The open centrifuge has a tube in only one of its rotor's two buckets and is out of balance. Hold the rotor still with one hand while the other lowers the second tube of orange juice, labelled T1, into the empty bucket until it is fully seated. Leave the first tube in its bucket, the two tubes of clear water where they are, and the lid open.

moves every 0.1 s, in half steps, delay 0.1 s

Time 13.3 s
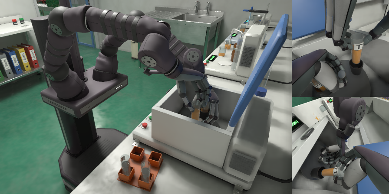C532 R541597391533589468576495565021t515524639i521562641m504560640r488556636l473558621e426535433 L550623403475591468424502565021t515476640i521441640m504439641r488444636l473441621e486549507

R502514499507500506500
R502524499507500506500
R501534502
R499536503
R499538503
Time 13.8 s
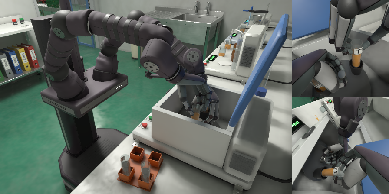C532 R542603391530591472576494565021t515524639i521562641m504560640r488556636l473558621e428537431 L550623403475591468424502565021t515476639i521441640m504439641r488444636l473441621e486549507

R499536503
R499534503
R499528503
R498524501
R499518503
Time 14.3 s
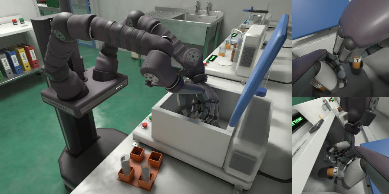C532 R542611391530591472576494565021t515524639i521562641m504560640r488556636l473558621e429539430 L550623403475591468424502565021t515476639i521441640m504439641r488444636l473441621e486549507

R499512503t501516496m501493497
R499506503
hold
hold
R499500503
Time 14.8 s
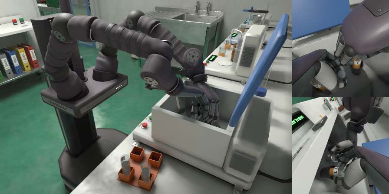C532 R542612391531591472576494565021t515524639i521561641m504560640r488556636l473558621e429539429 L550623403475591468424502565021t515476639i521441640m504439641r488444636l473441621e486549507

hold
R499502503
R499506503
R499508503
R499510503
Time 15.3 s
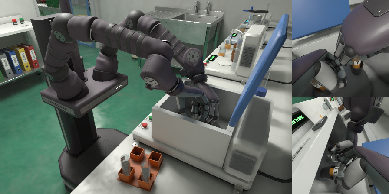C532 R542613391531591472576494564021t514524639i521561641m504560640r488556636l473558621e429539429 L550623403475591468424502565021t515476639i521441640m504439641r488444636l473441621e486549507

R499498503 L499498503
hold
hold
R498498501
hold
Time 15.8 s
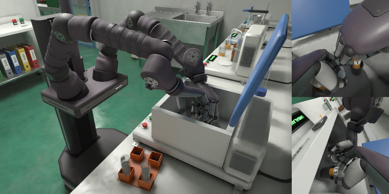C532 R542613391530591472576494565021t514524639i521561641m504560640r488556636l473558621e429540429 L550623403475591468424502565021t515476639i521441640m504439641r488444636l473441621e486549507

hold
Rt502509498i500493498m500496498 Lt500491498i499503499m500503499
Rt500502500i500499500m500499500
Rt500498500i500502500m500502500r500502500l500502500
Rt500497500i500504500m500504500r500504500l500504500 Li500504499
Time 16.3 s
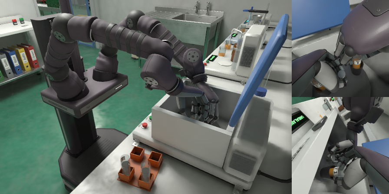C532 R542612391530591472576494565024t514523640i521563641m504562641r488556636l473558621e429539429 L550623403475591468424502565022t515476639i520441640m504439641r488444636l473441621e486549507

Rt500492500i500507500m500507500r500511500l500511500
Ri500506500m500506500r500511500l500512500
Ri500502500r500508500
Rt501499500
R499490503t501497500i500502500m500503500r500504500l500504500 Lt500495499i500502499m500502499
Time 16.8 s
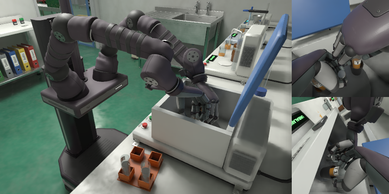C532 R542613391530591472576494565038t514515640i521569641m504569641r488569636l473572621e429540429 L550623403475591468424502565021t515476639i521441640m504439641r488444636l473441621e486549507

R499472503 Lt500499500i500501500m500501500
R499448503 Lt500502500i500498500m500498500r500498500l500498500
R499424503 Lt500503500i500496500m500496500r500496500l500496500
R497410503 L499488503t500508500i500492500m500492500r500489500l500488500
R494402502 L499464503t500510500i500491501m500491500r500489500
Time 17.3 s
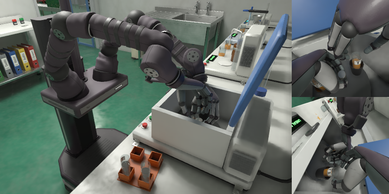C532 R542601391531591472576494565044t515512640i521571641m504571641r488572636l473575621e428537431 L550623403475591468424502565031t515481640i521436640m504434641r488438636l473435621e486549507

R487402501t500495500i500506500m500506500r500505500l500505500 L498432501t500507500i500493501m500494500r500490500l500490500
R475404497 L496402501i500496500r500494500
R460410492t500496500m500504500l500504500 L497384503
R444420488 L496374506
R432432486 L494376513t500505500i500494500m500495500r500495500l500494500
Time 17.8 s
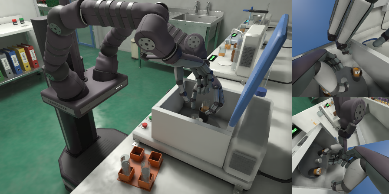C532 R536581390531591472576494565054t515507640i521577641m504577641r487577636l473580621e423533433 L550603403475591468424502565045t515488640i521429640m504428641r488428636l473426621e481545507

R425448485 L489378526r500495500
R428462486 L487388544i500496500
R435470489 L482404557e469456530
R447476491 L482426563e464456529
R459482495 L482446557e468460528
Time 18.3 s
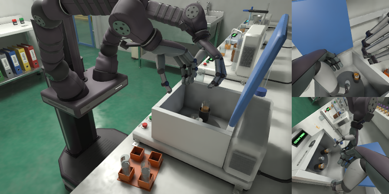C532 R521573386531591472576494565054t515507640i521577641m504577641r487577636l473580621e411527434 L547580412475591468424502565055t515493640i521423640m504423641r488423636l473420621e474536512

R473488496 L487464544
L491482527
hold
L498498505
hold
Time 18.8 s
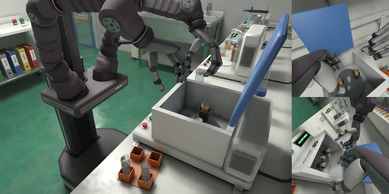C532 R518571385531591472576494565054t515507640i521577641m504577641r487577636l473580621e409526434 L546576417475591468424502565055t515493640i521423640m504423641r488423636l473420621e471532516

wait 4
R497498503
hold
hold
R499498503
hold
hold
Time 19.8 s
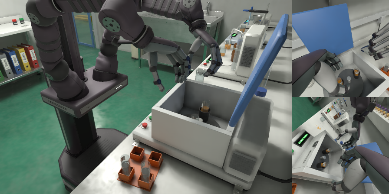C532 R518571385530591472576494565054t515507640i521577641m504577641r487577636l473580621e409526434 L546576418475591468424502565055t515493640i521423640m504423641r488423636l473420621e471532516

hold
hold
hold
hold
hold
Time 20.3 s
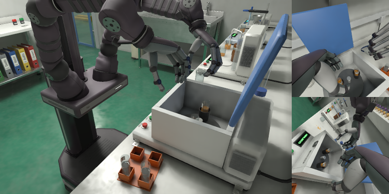C532 R518571385530591472576494565054t515507640i521577641m504577641r487577636l473580621e409526434 L546576418475591468424502565055t515493640i521423640m504423641r488423636l473420621e471532516

done
